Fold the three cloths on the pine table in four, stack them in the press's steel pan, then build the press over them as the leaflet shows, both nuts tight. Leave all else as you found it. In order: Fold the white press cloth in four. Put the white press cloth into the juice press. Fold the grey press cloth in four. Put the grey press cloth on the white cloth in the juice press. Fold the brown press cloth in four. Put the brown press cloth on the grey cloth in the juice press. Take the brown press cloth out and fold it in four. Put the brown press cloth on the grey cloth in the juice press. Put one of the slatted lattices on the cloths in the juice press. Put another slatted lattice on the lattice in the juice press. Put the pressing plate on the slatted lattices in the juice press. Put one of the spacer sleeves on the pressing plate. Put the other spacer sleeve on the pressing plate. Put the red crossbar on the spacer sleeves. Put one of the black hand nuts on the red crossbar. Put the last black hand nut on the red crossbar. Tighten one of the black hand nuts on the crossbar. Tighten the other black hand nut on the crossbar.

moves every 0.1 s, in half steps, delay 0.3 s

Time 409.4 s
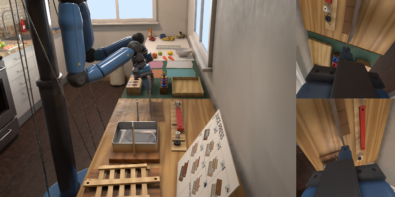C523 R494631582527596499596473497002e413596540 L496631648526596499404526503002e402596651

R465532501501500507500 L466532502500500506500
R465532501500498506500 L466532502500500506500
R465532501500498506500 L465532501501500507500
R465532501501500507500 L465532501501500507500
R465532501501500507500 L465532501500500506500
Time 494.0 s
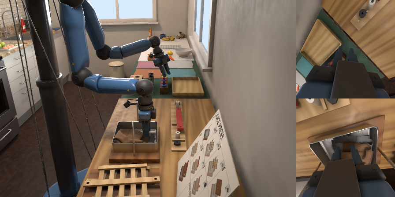C523 R494660518501600507482507402034e419596545 L526637663534594499417529452023e427593654

R500520500
R500518500
R500512500
R499510499500500500492
R499506496
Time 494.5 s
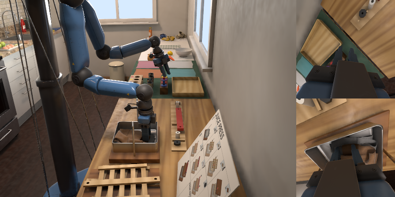C523 R494665518501600507480507402037e420596544 L526637663534594499417529452023e427593654

R497504494500500500485
R499504493
R497504491500500500478
R497504491
R497504494500500500493
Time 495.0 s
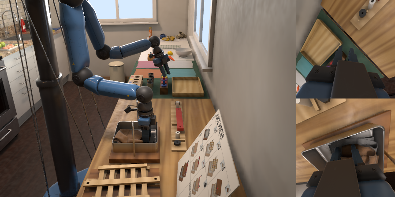C523 R493666517502600506480507402030e420596544 L526637664534594499417529452023e427593654

R497504494500500500493
R497502491
R499502493501500501495
hold
hold
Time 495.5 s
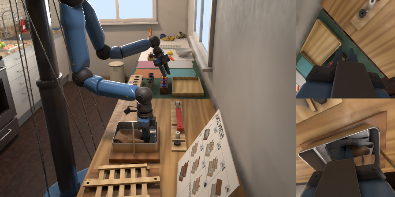C523 R493667515502600506480506402005e420596544 L526637664534594499417529452023e427593654

hold
hold
R500500500
R499498501
R499494501
R500492503
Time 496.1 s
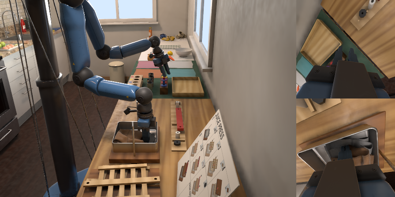C523 R493666514501600507480507402002e421596544 L526637664534594499417529452023e427593654

R500490503
R500488503
R500490503
hold
R500498500
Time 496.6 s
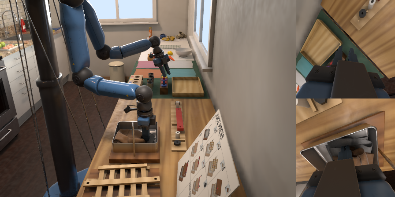C523 R493664515501600507480507402002e420596544 L526637663534594499417529452023e427593654

hold
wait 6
R501500504499498499500
R501500510497498500500
R501500516496498501500
R503500517496498501500
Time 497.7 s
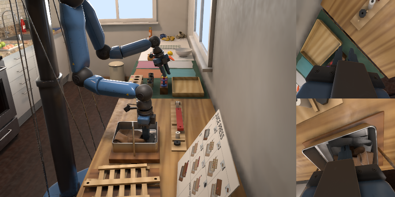C523 R493664515502600506481507402002e420596544 L526637663534594499417529452023e427593654

R501500518494498500500
R500500520493496501500
R501502521
R501502521496498501500
R501502524494496500500
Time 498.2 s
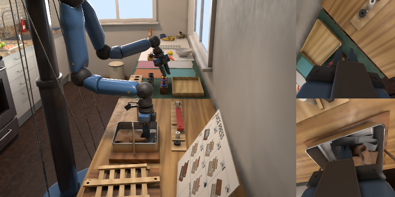C523 R493664520501600502483502402002e418596545 L526637664534594499417529452023e427593654

R501502524
R501502521497498500500
R501502518497496500510
R500500514499498501506
R500500511500500500513
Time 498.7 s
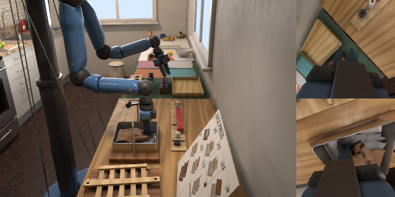C523 R494664526500600498485498401002e417596545 L526637663534594499417529452023e427593654

R501500507
R500500506500500500508
R500498511
R500498514500500500512
R500500514
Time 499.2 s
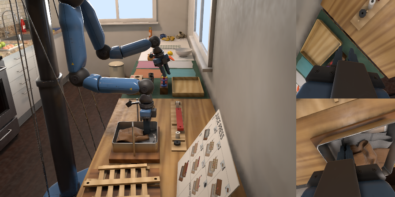C523 R494665529500600496487496401007e416596545 L526637663534594499417529452023e427593654

R500498511
R500490506503500497500
R500480497503500494500
R499468490503500494503
R499456487503500494500
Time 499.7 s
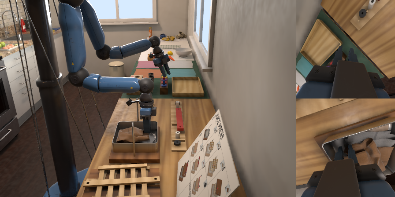C523 R494664532500600496487496401019e415596545 L526637664534594499417529452023e427593654

R499452482501500496500
R499452482501500496500
R500458483
R500470486501500499500
R500484492
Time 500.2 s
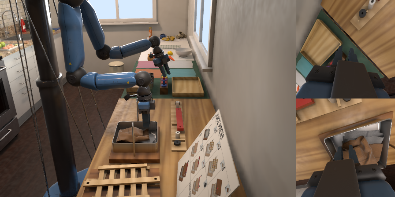C523 R494653529505600499487500401022e413596546 L526637664534594499417529452023e427593654

hold
hold
hold
hold
hold
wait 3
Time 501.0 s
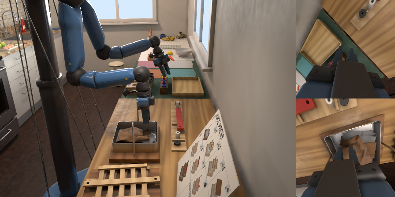C523 R494648527507600500487501401022e413596546 L526637664534594499417529452023e427593654

R499502490499494501505
R498506480497488503512
R496510473497484503500
R495512469496480504521
R495516469496476504500
R495520469497474506510
R495522469494476506500
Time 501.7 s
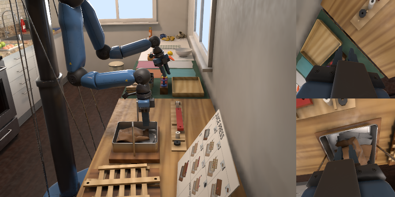C523 R493650522505600498497499400027e414596546 L526637664534594499417529452023e427593654

R498524472493476504500
R498528477496476504500
R497528483496478504500
R499526490496488501500
R500522497
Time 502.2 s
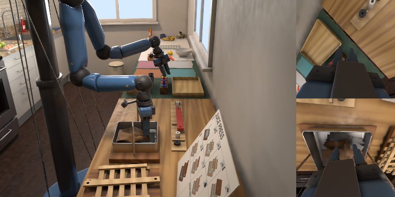C523 R492656514501600495521495402044e417596545 L526637663534594499417529452023e427593654

R500520500500500500500
R500518500
R500516500
R500514500
R500510500
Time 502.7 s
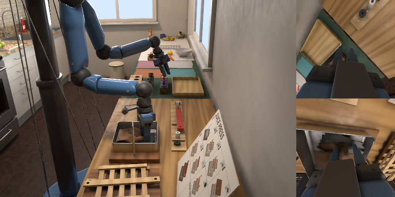C523 R492663512500600493528493404044e418596545 L526637664534594499417529452023e427593654

R500506500
hold
hold
R500502500500500500489
hold
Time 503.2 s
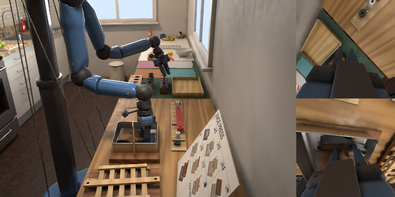C523 R492666512500600493528493404044e419596545 L526637664534594499417529452023e427593654

hold
hold
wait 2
R500500500499500499489
hold
R501502499500500500497
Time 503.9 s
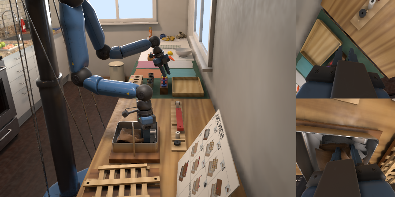C523 R492666512500600493528494404033e419596545 L526637664534594499417529452023e427593654

hold
R499500499
R499500499500500500493
hold
hold
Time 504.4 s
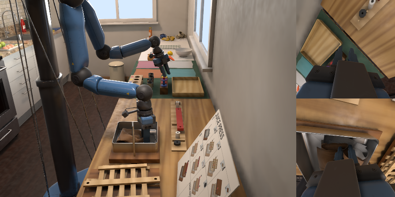C523 R492666512500600493528494404019e419596545 L526637664534594499417529452023e427593654

hold
R500500500500500500493
R500500500500500500493
R500500500500500500495
hold
hold
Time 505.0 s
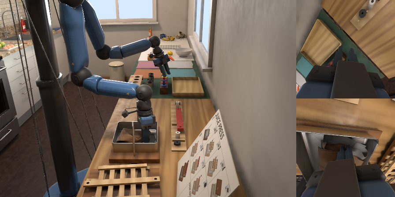C523 R492666512500600493528494404003e419596545 L526637664534594499417529452023e427593654

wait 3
R500498500497500500500
R499496499
R499492499497502500500
R499488496
R499486496497504500500
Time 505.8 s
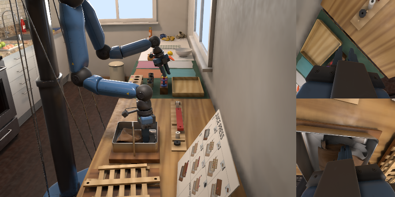C523 R492665512500600493528493404002e418596545 L526637663534594499417529452023e427593654

R497488497497504500500
R499490499497502500500
hold
R500498500
hold
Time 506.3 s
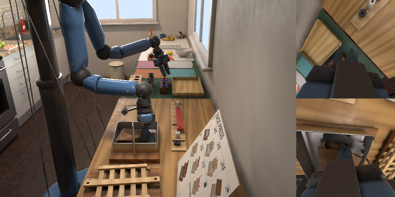C523 R492663511500600490526491404002e418596545 L526637664534594499417529452023e427593654

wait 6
R496498496497504500500
R494496491494508500500
R493496487490512501500
R493496484489514503500
R492498483487516501500
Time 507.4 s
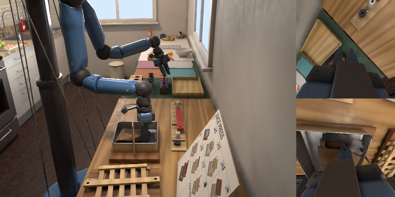C523 R491662510499599488523489403002e417596545 L526637663534594499417529452023e427593654

R490500484487518501500
R489502486487520501500
R489502486489520500500
R490504487489520500500
R492504489490518498514
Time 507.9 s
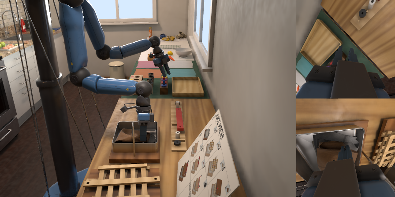C523 R489661506495597477507477403002e417596545 L526637664534594499417529452023e427593654

R496500493493510498500
R499500493494502500517
R500500492493500501500
R500498492494500500500
R501490496499500499500
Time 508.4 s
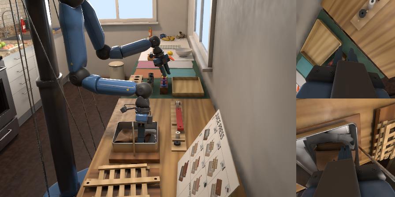C523 R487662503492595470495470405002e416596546 L526637663534594499417529452023e427593654

R501482504506500497500
R503470511507500496500
R503460514507500496500
R505454517507500499500
R504456518507500499503
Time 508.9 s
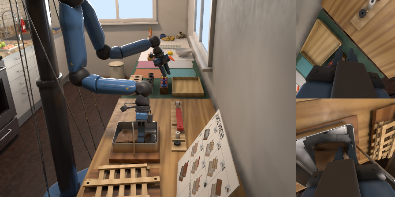C523 R488659503494595470495469405019e416596546 L526637663534594499417529452023e427593654

R504462518
R503470514503500500500
R501484507503500500500
R500496503501500499503
hold
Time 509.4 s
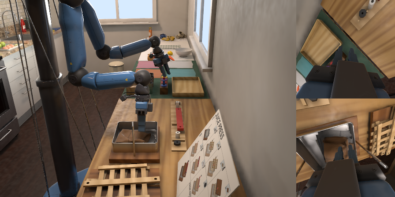C523 R489647508496597475494475403019e415596546 L526637664534594499417529452023e427593654

hold
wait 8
R494496508501506499500
R488494517501512496500
R483494525500518494500
R477496531502522493500
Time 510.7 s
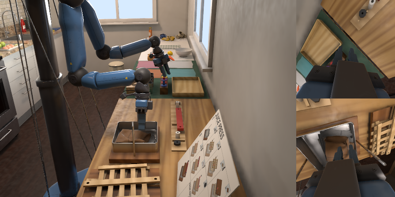C523 R489647508496597476493476403022e414596546 L526637663534594499417529452023e427593654

R475496535503526492500
R474498536502528490500
R473500535503528492500
R473500535503528492503
R473502535503530492500
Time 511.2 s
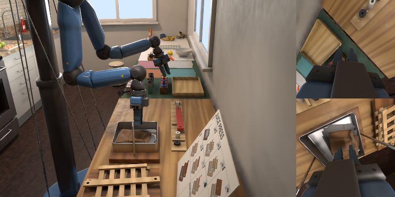C523 R483645516498597478472478406022e405595548 L526637664534594499417529452023e427593654

R473508535503530494504
R471510533503528494500
R471512533503528494505
R475514529503526494500
R478514524501522496500
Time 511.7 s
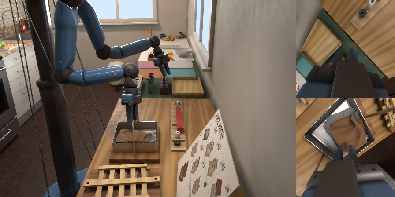C523 R475646526499598480446483418026e395593547 L526637664534594499417529452023e427593654

R483512519503518497500
R487510515503514497500
hold
R499500501
hold
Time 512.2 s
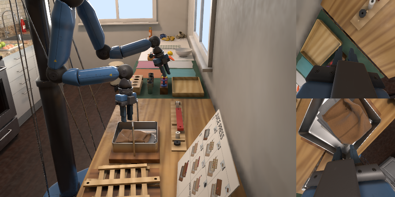C523 R469650533499598482429487431027e389591545 L526637664534594499417529452023e427593654

hold
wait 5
R504496493500494503500
R512492483501488504503
R517492475500484506500
R522490471500480508504
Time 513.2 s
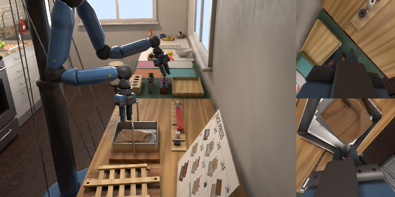C523 R469650533499598483428487432027e390591545 L526637664534594499417529452023e427593654

R522490468501476510500
R522492465501474510500
R523494464500474508500
R523496464500474508503
R523498464501474510500
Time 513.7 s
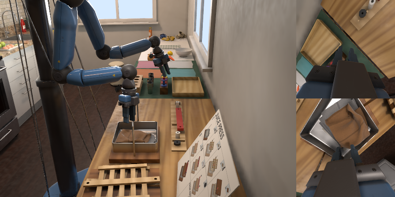C523 R474648526496598483443484419031e399594548 L526637664534594499417529452023e427593654

R522500465503474511500
R522502465503474511500
R522504465503474511500
R520508464503474511500
R519510465503476511503
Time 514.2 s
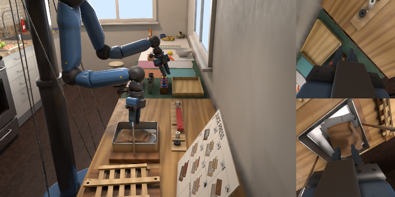C523 R481647516490598483467481407034e411596547 L526637664534594499417529452023e427593654

R516512471503478509500
R515512475503480509500
R510510479501484507500
R507506485501490504500
R503502492500496503500
